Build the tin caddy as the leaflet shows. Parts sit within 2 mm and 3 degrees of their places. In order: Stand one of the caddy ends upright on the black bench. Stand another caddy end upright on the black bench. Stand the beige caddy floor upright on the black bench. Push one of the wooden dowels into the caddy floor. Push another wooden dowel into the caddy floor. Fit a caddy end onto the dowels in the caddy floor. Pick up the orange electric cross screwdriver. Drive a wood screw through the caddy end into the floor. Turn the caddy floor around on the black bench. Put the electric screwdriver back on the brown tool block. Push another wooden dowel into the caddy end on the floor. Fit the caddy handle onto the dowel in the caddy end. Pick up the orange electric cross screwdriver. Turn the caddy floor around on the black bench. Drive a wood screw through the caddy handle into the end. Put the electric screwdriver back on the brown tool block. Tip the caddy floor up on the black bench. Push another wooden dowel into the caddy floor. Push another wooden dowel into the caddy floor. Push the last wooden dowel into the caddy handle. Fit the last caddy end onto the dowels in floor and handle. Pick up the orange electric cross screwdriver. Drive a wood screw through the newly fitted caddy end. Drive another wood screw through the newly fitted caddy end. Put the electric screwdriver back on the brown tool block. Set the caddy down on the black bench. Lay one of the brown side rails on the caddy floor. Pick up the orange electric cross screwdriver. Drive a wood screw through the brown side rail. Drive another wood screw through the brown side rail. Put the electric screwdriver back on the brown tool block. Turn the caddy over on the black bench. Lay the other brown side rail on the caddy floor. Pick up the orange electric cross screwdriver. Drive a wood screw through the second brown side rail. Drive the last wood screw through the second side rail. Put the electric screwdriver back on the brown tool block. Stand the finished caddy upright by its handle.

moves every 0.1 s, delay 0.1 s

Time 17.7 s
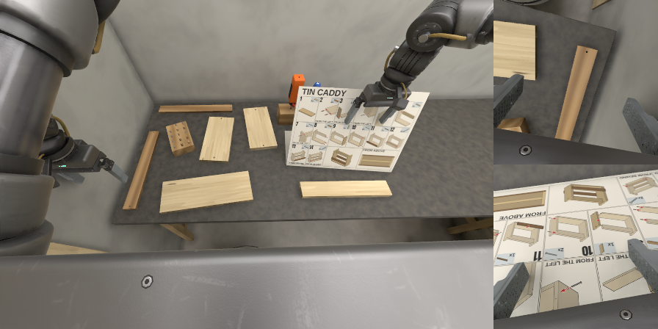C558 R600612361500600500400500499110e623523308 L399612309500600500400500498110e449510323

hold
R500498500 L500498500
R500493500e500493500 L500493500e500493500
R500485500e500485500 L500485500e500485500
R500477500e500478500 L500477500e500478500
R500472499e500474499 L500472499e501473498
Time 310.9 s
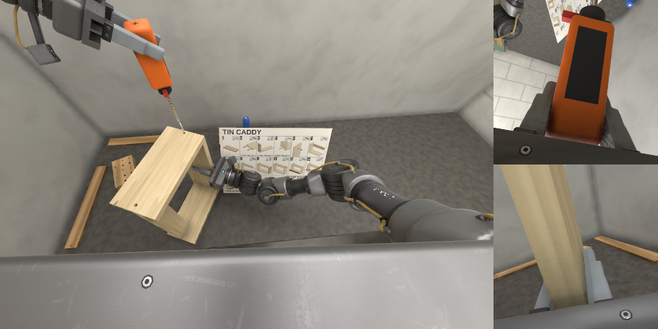C558 R450644341406494533533501594018e567614308 L459542342572563527465500594042e360526295

L500499500
hold
L500500500500500501500
L500502501
L501504501
L501505501
L500505500
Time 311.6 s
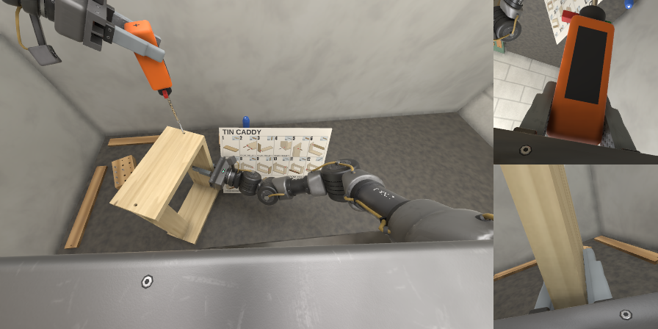C558 R450644341406494533533501594018e567614308 L459544342572564527465500594042e360527296

L500505500
hold
L500501500
hold
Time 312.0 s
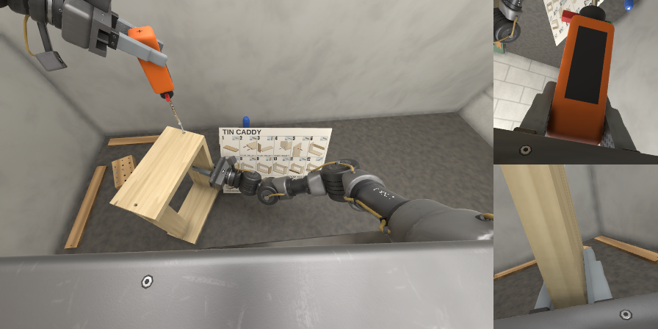C558 R450644341406494533533501594018e567614308 L459545342572564527465500593042e360528296

hold
hold
L500504500
L500509500
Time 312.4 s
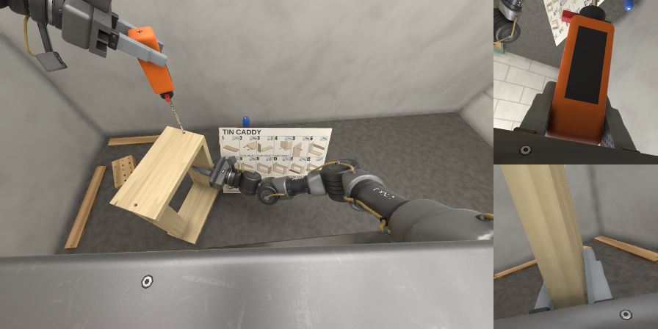C558 R450644341406494533533501594018e567614308 L459546342572564527465500594042e360528296

L500508500
L500504500
L500502500
hold
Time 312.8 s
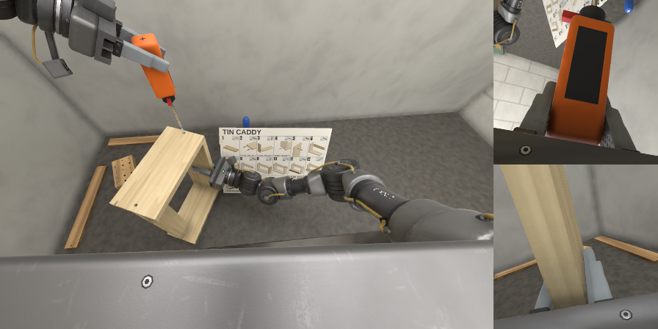C558 R450644341406494533533501594018e567614308 L459548342572564527465500594042e359530296

hold
L500500500
hold
L500501500
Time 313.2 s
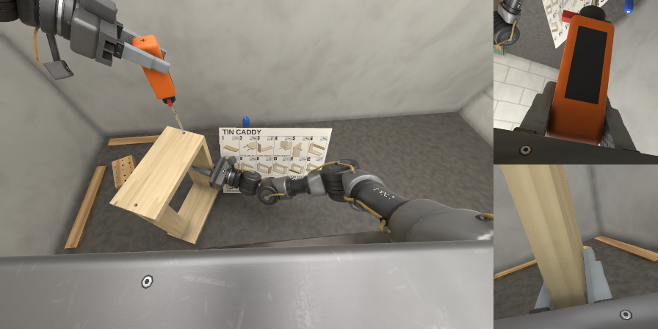C558 R450644341406494533533501594018e567614308 L459549342572564527465500594042e359530296

hold
hold
L500500500
hold
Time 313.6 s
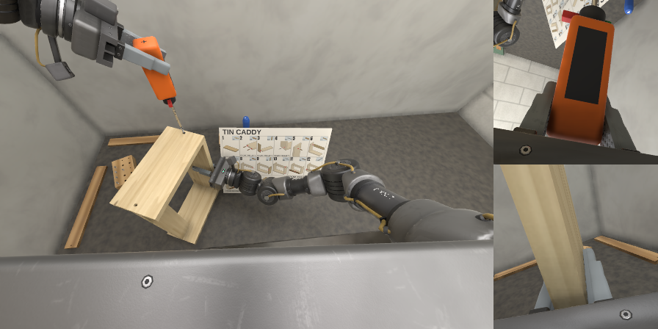C558 R450644341406494533533501594018e567614308 L459549342572564527465500594042e359530296

L500501500
hold
L500502500
hold
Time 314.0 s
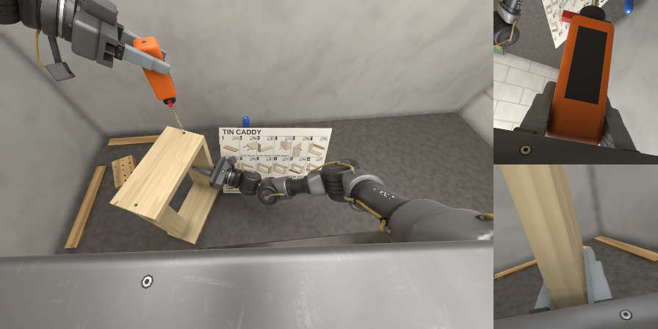C558 R450644341406494533533501594018e567614308 L459549342572564527465500593042e359530296

hold
L500503501
hold
L500504501
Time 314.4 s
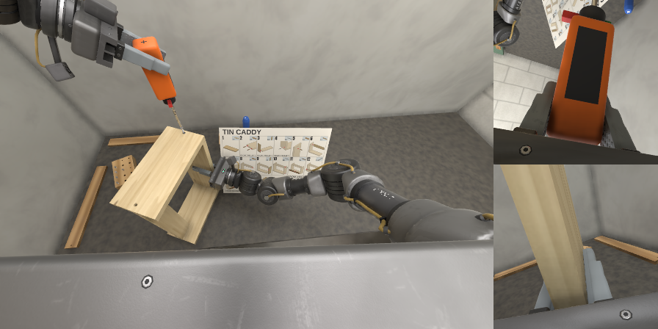C558 R450644341406494533533501594018e567614308 L459549342572564528464500593042e359530296

hold
L500505501
hold
hold
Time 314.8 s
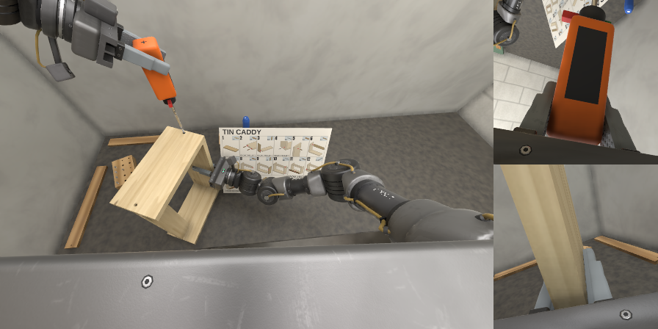C558 R450644341406494533533501594018e567614308 L459549342572563528464500593042e359531296

L501506501
hold
hold
L500506501
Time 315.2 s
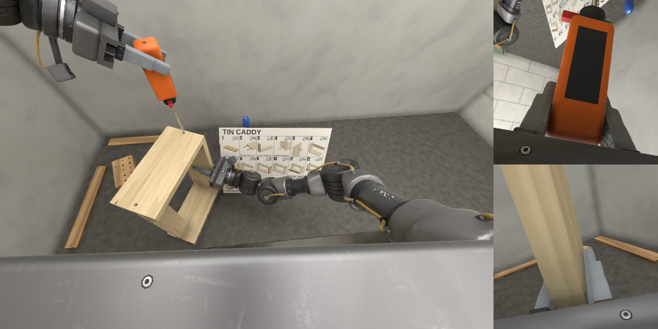C558 R450644341406494533533501594018e567614308 L459550342572564528464500593042e359531296

hold
hold
hold
hold
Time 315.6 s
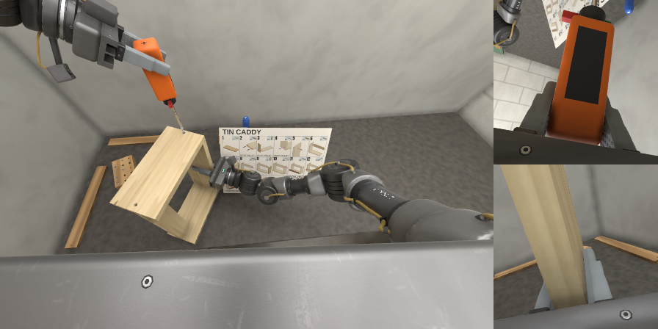C558 R450644341406494533533501594018e567614308 L459550342572564528464500593042e359531296

hold
hold
hold
L500505501
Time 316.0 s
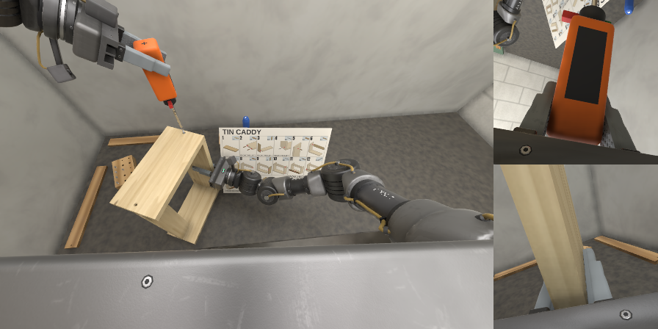C558 R450644341406494533533501594018e567614308 L459550342572564528464500593042e359531296

hold
hold
L500506501
hold
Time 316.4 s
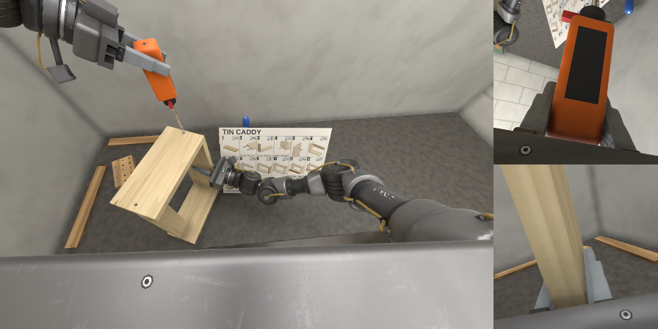C558 R450644341406494533533501594018e567614308 L459550342572563528464500593042e359531296

hold
L501506501
hold
L500507501
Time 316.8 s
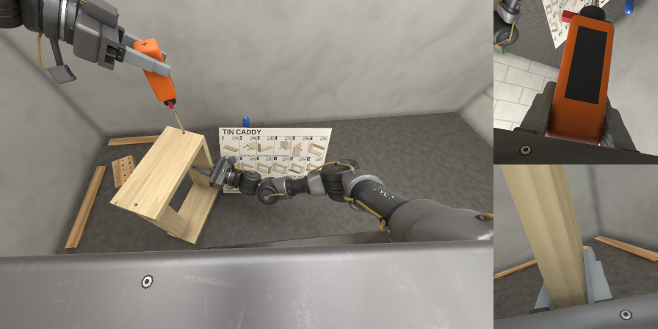C558 R450644341406494533533501594018e567614308 L459550342572564528464500593042e359531296

hold
hold
hold
hold
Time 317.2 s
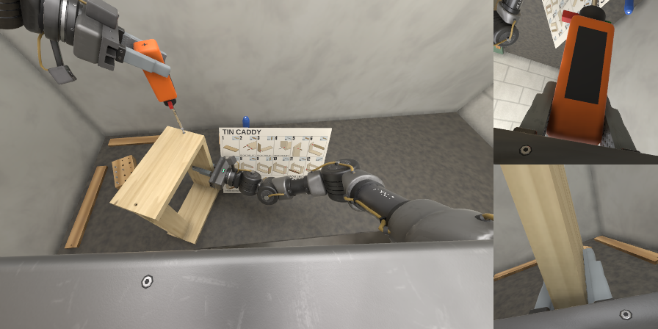C558 R450644341406494533533501594018e567614308 L459550342572563528464500593042e359531295

hold
hold
hold
hold
